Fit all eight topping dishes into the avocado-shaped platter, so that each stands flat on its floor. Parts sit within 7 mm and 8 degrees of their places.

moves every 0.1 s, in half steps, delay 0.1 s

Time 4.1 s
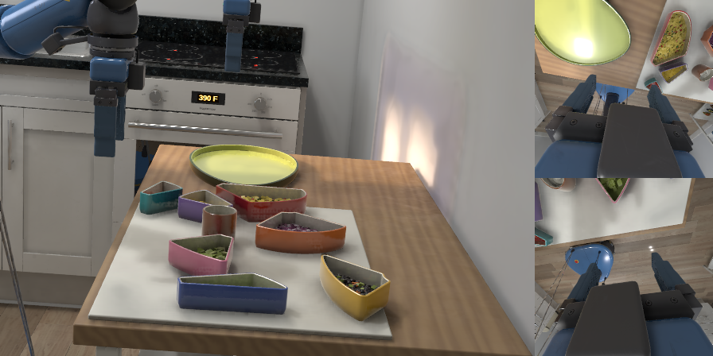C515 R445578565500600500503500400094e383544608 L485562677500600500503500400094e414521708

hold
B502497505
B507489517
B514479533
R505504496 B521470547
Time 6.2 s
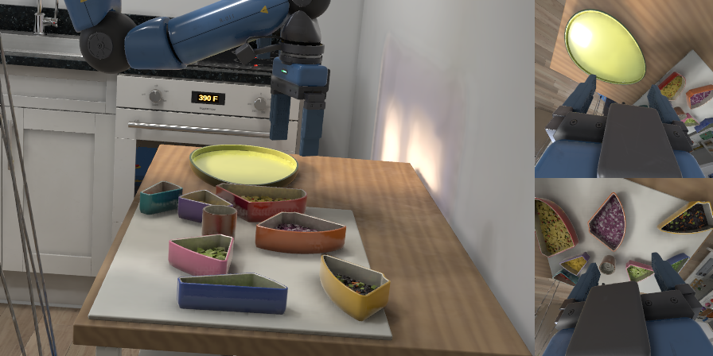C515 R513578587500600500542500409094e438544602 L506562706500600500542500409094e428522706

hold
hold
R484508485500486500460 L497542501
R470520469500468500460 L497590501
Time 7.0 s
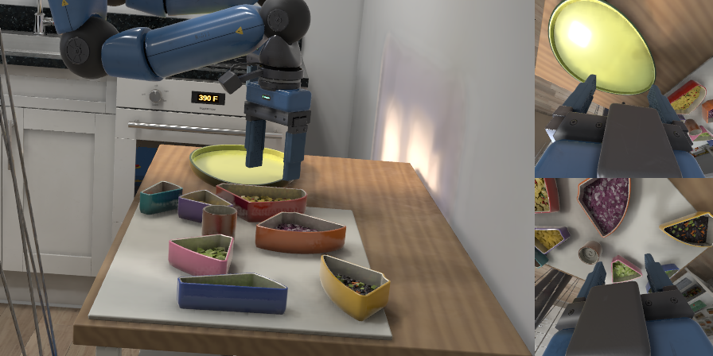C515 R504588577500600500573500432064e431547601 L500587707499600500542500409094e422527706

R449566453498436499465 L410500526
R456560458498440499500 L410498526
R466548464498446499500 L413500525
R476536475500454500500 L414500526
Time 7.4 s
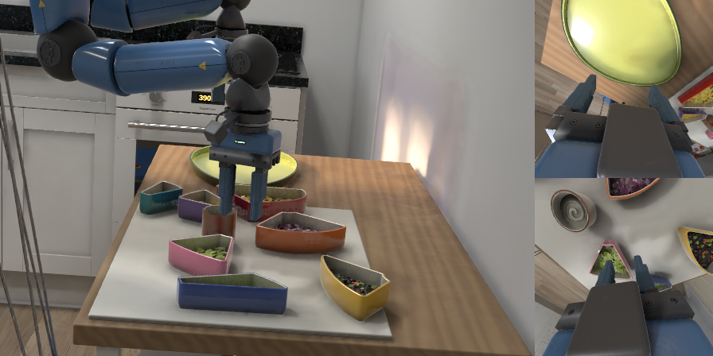C515 R493603567500600500596500473030e422549601 L480588713501600500542500409094e404540708

R486522484499470502500 L414500526
R493512493497484501500 L413500525
R497504498498492499500 L413500525
R498500499500496500500 L412500527
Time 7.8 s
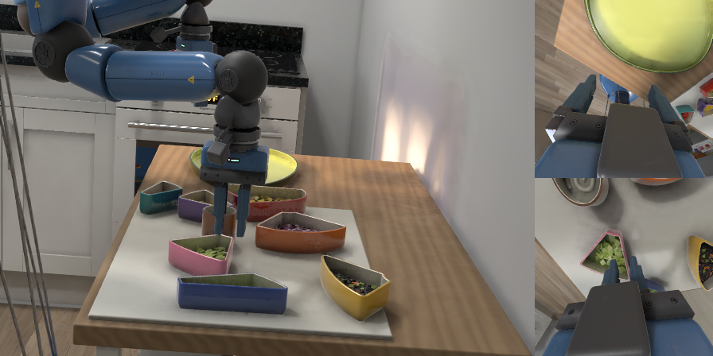C515 R491607564500600500600500493022e420549601 L461588718500600500542500409094e386547709

L413500525
L413500525
L413502525
L414502526
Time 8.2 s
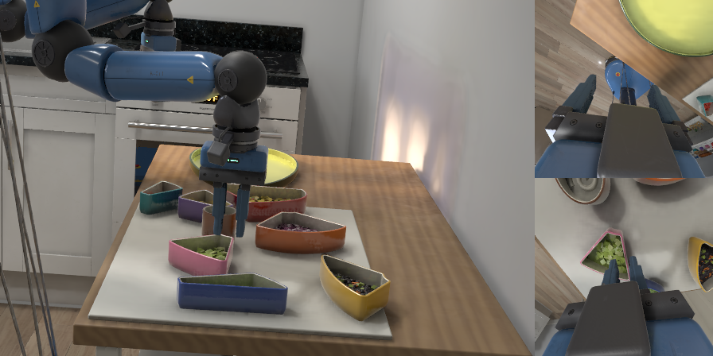C515 R491607564500600500600500494022e420549601 L442588724500600500542500409094e369550708

L414500526
L413500525
L413500525
L416500524
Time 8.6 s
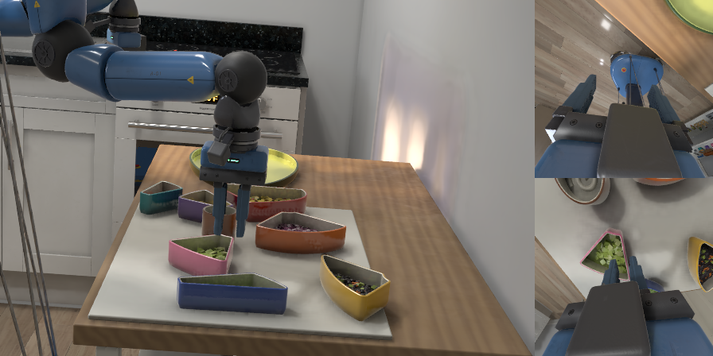C515 R491607564500600500600500494022e420549601 L423588730500600500542499409094e352550703

L433500519
L454500513
R500500500 L476500508
hold
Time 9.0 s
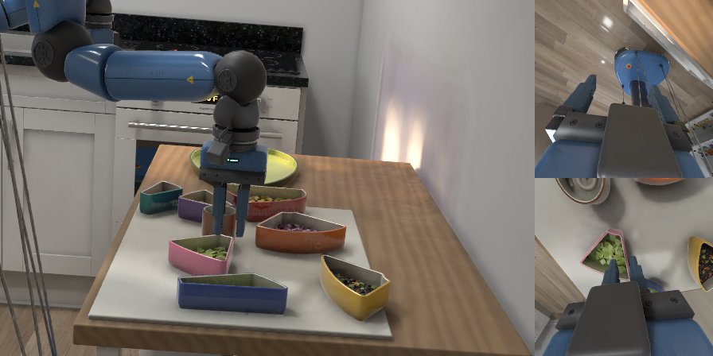C515 R491607564500600500600500494022e420549601 L410588733500600500542500409094e342548695

hold
hold
R501516498
R502532497
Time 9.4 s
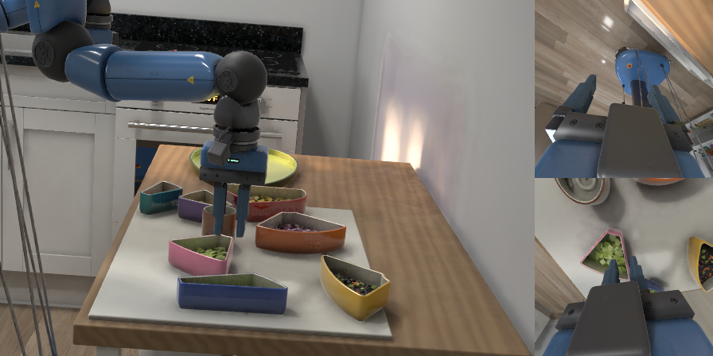C515 R491607564500600500600500494022e420549601 L409588734500600500542500409094e342547695

R501538498
R500536500500500500491
R500526500
R500512500
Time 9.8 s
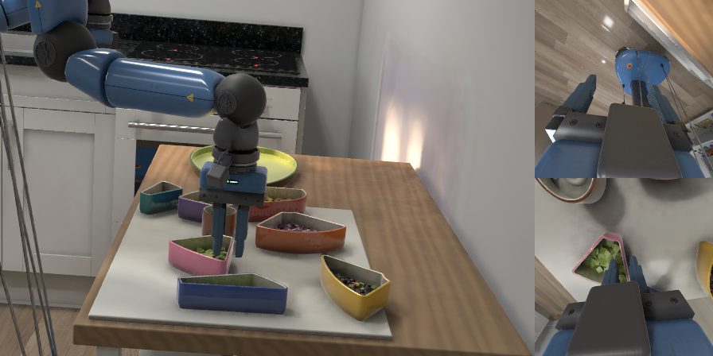C515 R491616563499600500600501494022e421549601 L409588734500600500542500409094e342548695

hold
R500500500
R500500500500500500487
hold
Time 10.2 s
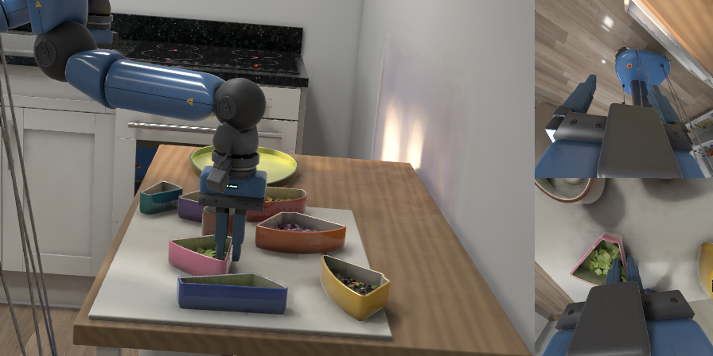C515 R491617563500600500600500494006e421549601 L409588734500600500542500409094e342548695

hold
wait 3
R500480500
R500458500
R500438500
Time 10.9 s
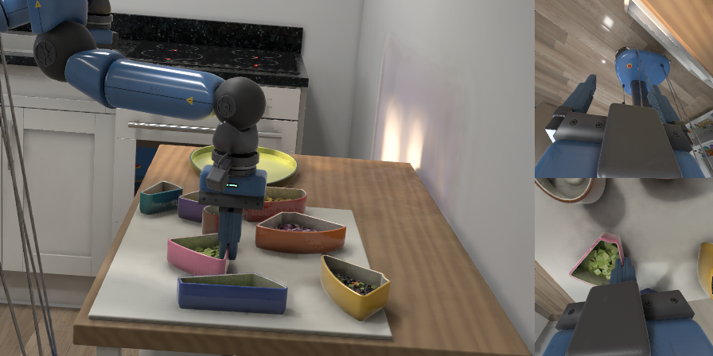C515 R491615563500600500600500494003e421549601 L409588734500600500542500409094e342548695

R499426502500500500500
R500442500
R500468500
R500486500
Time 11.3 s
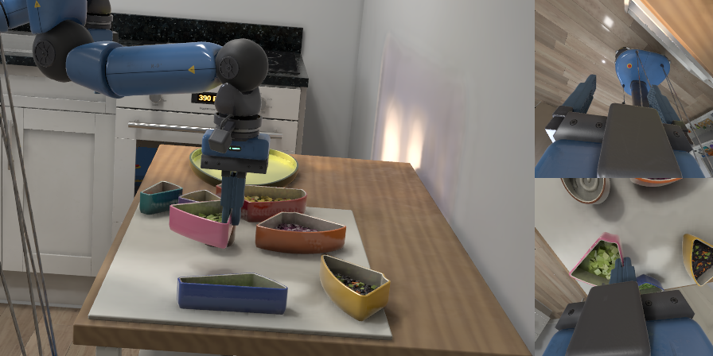C515 R491602563500600500600500494003e421549601 L409588734500600500542500409094e342548695

R500494500
hold
hold
R498498522500504500500
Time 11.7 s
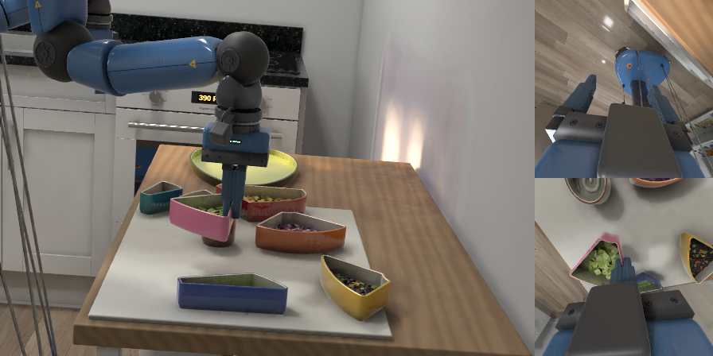C515 R491600563500600500600500494003e421549601 L409588734500600500542500409094e342548695

R496498547500506500500
R496500569500510500500
R497498583500512500500
R493498596502512501500
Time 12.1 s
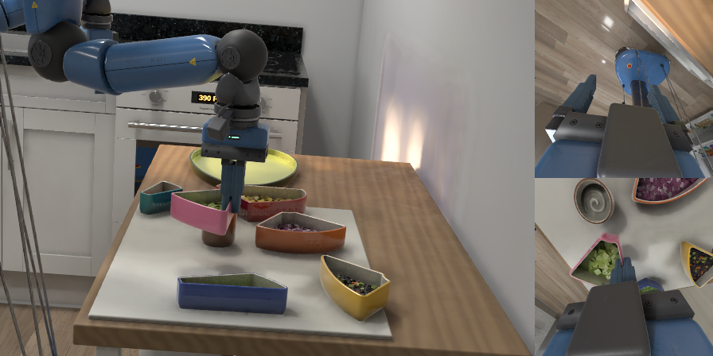C515 R491600572500600500599500489003e417550604 L409588733500600500542500409094e342548695

R495500601502512501500
R495500604502512501500
R494498606502514501500
R494498603500514500500
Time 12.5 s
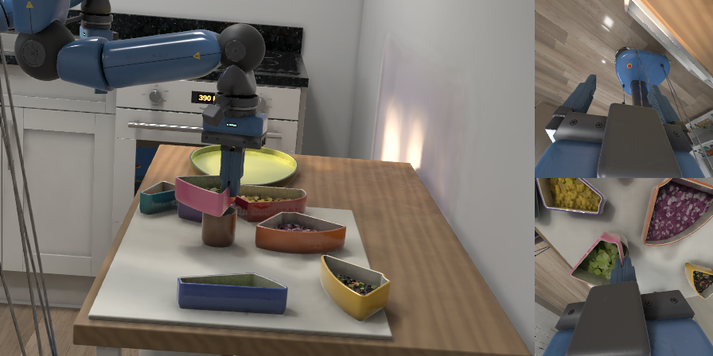C515 R489600594500600500598500480003e411550608 L409588734500600500542500409094e342548695

R494500603500512500500
R494500606503512499500
R496498607503512499500
R495498604502512501500
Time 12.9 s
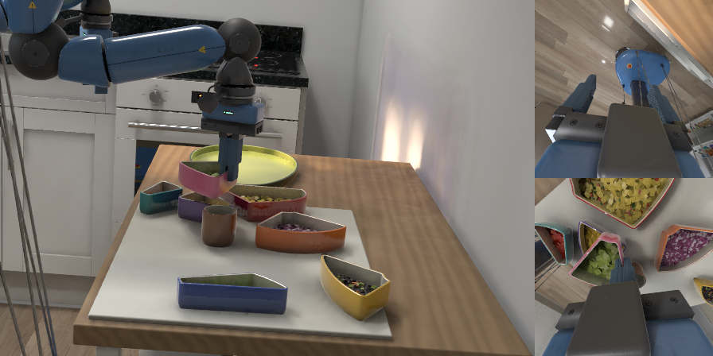C515 R488600617500600499595500470003e409550609 L409588734500600500542500409094e342548695

R495498604502514501500
R495498604502514501500
R497498605502512501500
R496498607502512501500
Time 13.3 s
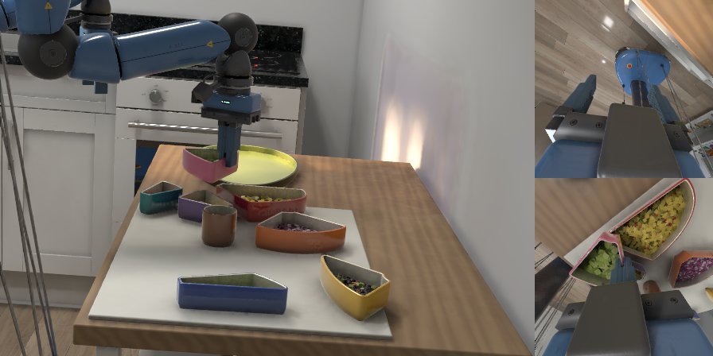C515 R487600637500600499592500461003e413550611 L409588734500600500542500409094e342548695

R496498607502514501500
R496498607502514501500
R496498607503512499500
R497498605503512499500
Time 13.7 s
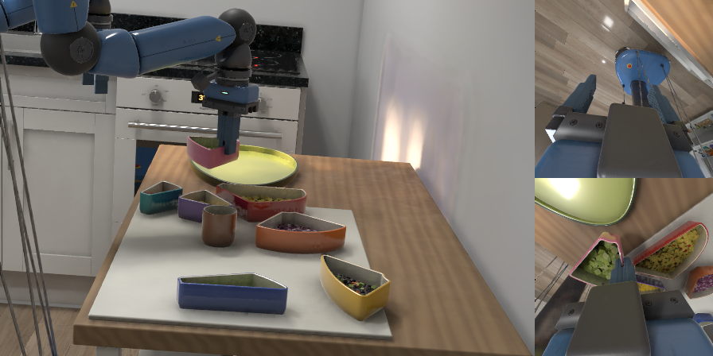C515 R486600663500600500587500451003e421549618 L409588734500600500542500409094e342548695

R497498605502512501500
R495498604500512500500
R495498604500514500500
R495502597502514501500
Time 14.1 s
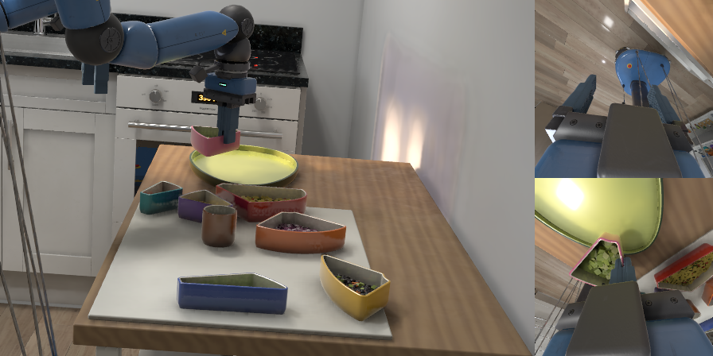C515 R484601686500600499582500443003e428545630 L409588734500600500542500409094e342548695

R497506583502512501500
R498512563503510499500
R498514544503508499500
R499512523502506501500
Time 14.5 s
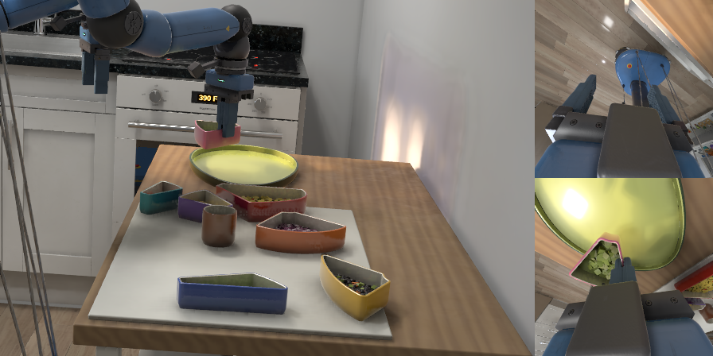C515 R484603705500600500576500435003e434539642 L409588734500600500542500409094e342547695

R500508507
R500504500500502500500
hold
hold
